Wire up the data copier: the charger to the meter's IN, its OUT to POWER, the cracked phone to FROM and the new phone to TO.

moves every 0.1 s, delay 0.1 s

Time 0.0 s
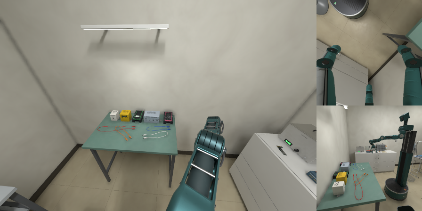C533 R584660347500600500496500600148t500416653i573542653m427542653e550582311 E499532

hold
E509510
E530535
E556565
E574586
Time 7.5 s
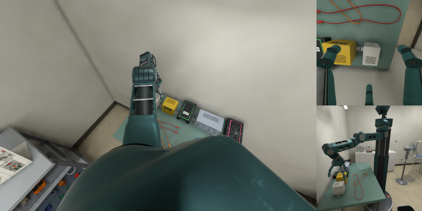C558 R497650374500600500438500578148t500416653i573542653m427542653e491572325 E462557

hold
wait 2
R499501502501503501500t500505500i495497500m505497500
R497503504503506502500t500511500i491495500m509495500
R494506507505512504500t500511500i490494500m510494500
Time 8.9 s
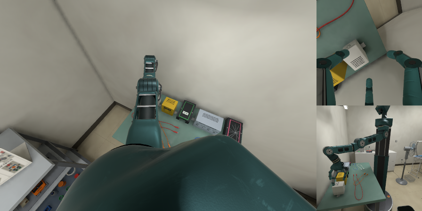C558 R487657385494596526507474596095t500440653i547527653m453527653e494590321 E462557

R484507500504530502500t500508500i490494500m510494500e494535485
R483508494503530500500t500508500i490494500m510494500
R483509487502531499500t500508500i489494500m511494500
R483509480502531498500t500512500i489494500m511494500
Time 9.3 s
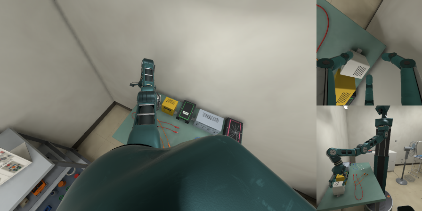C558 R480660384505595531548470583071t500450653i535520653m465520653e490605314 E462557

R484508475502530496500t500512500i489493500m511493500
R487508471503530495500t500513500i490494500m510494500
R490508468504530494500t500513499i495497499m506497499
R494507464505530494500t500513499i496498499m504498499
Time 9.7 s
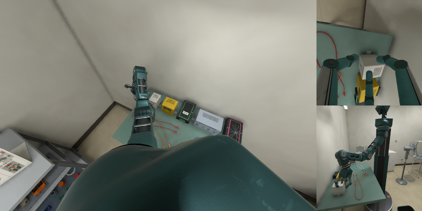C558 R475664373524593528576464553042t500464653i522513653m478513653e485621301 E462557

R498506463506529494500t500503499i494497498m506497498
R503506462507529495500t500511496i482490492m518490492
R507505462508530495500t500503500i500500501m500500501
R513504462509530496500t500502501
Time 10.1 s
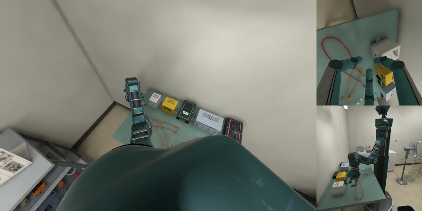C558 R475667358542588523588455514017t500476650i512507649m488507649e484633286 E462557

R517504463510529498500t500500502i509505504m491505504
R522504464510529499500t500501501
R526504465510529499500
R530505466511528500500
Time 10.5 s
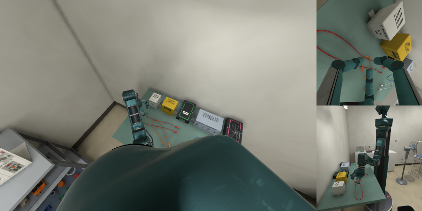C558 R483668342552584515583454470028t500477652i519511653m481511653e487642271 E462557

R534506466511528501500
R538506466510529502500
R540507466510529502500
R541509466509528503500
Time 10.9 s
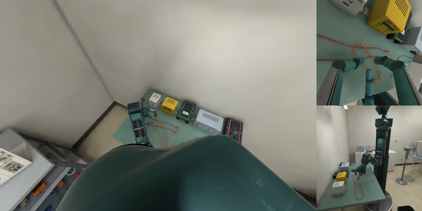C558 R498670327554584505564463432029t500477652i520511653m480511653e494647254 E462557

R542510466509527504500
R541512465508527505500
R539514463507528506500
R536516461506528508500
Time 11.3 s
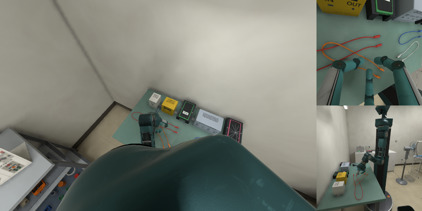C558 R516675313547588495533477409029t500477652i520511653m480511653e498648238 E462557

R531517461506527509500
R525517464505524509500
R519515469505520508500
R512511479503515506500
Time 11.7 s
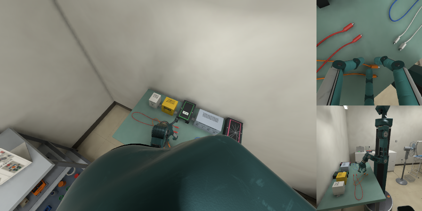C558 R528682297531594487499487401029t500477652i520511653m480511653e493647225 E462557

R506507487502509504500
R503503494501504502500
R501501498
hold
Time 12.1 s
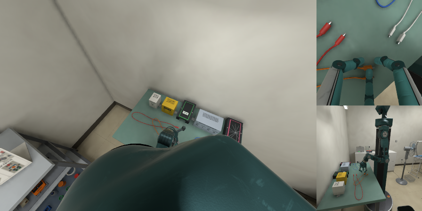C558 R530685292524596487488490401029t500477652i520511653m480511653e491646223 E462557

hold
hold
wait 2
R497502498
R494504496
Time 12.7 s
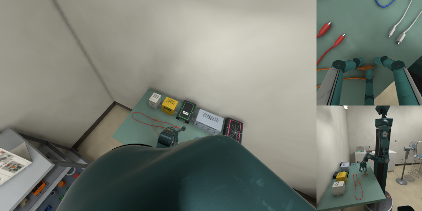C558 R530685292524596487488489401029t500477652i520511653m480511653e491646222 E462557

R490506495499500499500
R489508495
R491509495
R495510497
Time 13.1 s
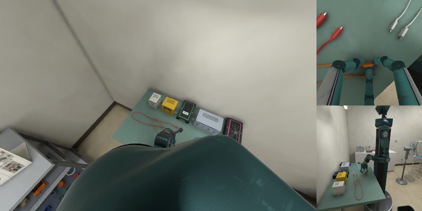C558 R526688290525596486488489401029t500477652i520511653m480511653e492645218 E462557

R498509499
R499508499
R500505500
R500503500
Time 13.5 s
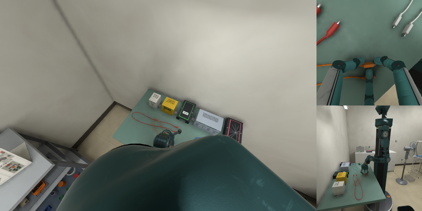C558 R525692289525596486488489401029t500477652i520511653m481511653e492645217 E462557

hold
hold
Rt500503500i497498500m502499500
Rt500505500i495497500m504498500
Rt500505500m504498500
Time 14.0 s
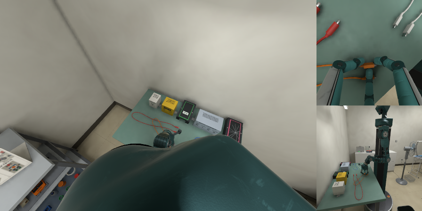C558 R525692289525596486488489401024t500480652i518510653m482510652e492645217 E462557

Rt500505500i495497500m504497500
Rt500505500i495497500m504497500
Rt500505500i495497500m504497500
Rt500505500i495497500m501500500
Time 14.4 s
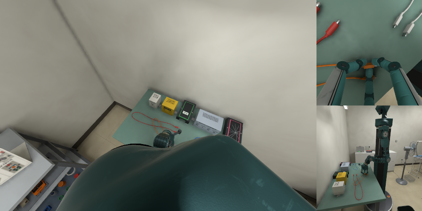C558 R525692289525596486488489401014t500485653i513507653m486508653e492645217 E462557

Rt500502499i496498498m504497498
Rt500504497i493496495m509495495
Rt500505496i492495494
Rm509495495
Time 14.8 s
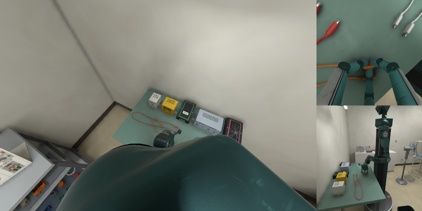C558 R525692289525596486488489401009t500488651i510505651m486508653e492645217 E462557

Rt500504498
hold
Ri495497497
hold
hold
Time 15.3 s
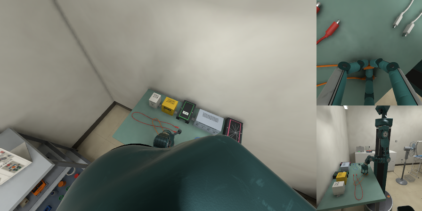C558 R525692289525596486488489401008t500489651i509505651m486508653e492645217 E462557

R500499500
R500497500
R502496502500496500500
R504495503500491500500
R507496505500485500500
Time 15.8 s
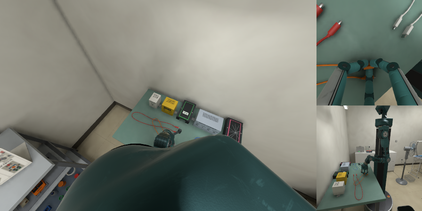C558 R526690290526596487494489401008t500489651i509505651m486508653e491645217 E462557

R510497506500479500500
R513498507500474500500
R514499508500471500500
R514500509500471500500
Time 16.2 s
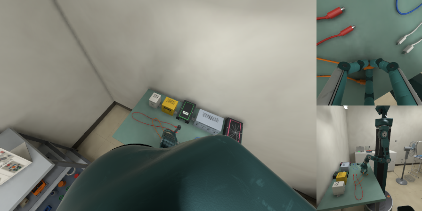C558 R531690293529596497529488405008t500489651i509505651m486508653e487646222 E462557

R514500509500470500500
R515500509500470501500
R515499509500471501500
R515500509500471500500
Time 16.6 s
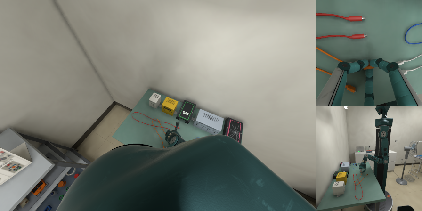C558 R537690297527596509565489425008t500489651i509505651m486508653e490648231 E462557

R515500508500471500500
R514501508500472500500
R512502507500475500500
R509503506499481500500
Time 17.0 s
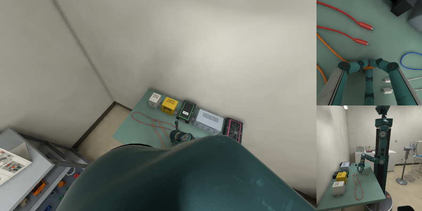C558 R542690301521596519589489457008t500489651i509505651m486508653e497648240 E462557

R506504504499487500500
R503504502
R501504500500498500500
hold
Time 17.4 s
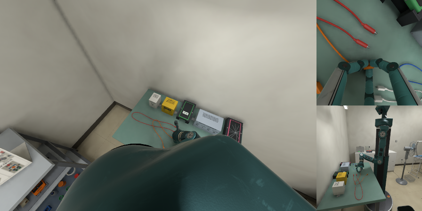C558 R544692302518596521594489468008t500489651i509505651m486508653e501648242 E462557

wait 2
Rt500502499i496498498m508495496
Rt500496501i502501500m502499498
Rt500491501i508505501m496502499
Rt500489502i510506502m494503500
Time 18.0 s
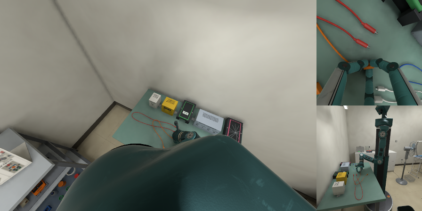C558 R544692302519596521594489468011t500487651i510506651m486508652e500648242 E462557

Rt500490501i510506501m494503500
Rt500496501i505503501
Rt500499500m499501500
hold
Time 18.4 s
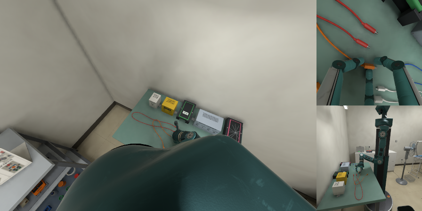C558 R544692302519596521594489468030t500477653i520512653m480512652e500648242 E462557

R500498500
R500496500501501499500
R501491500503501498500
R501486500504502497500
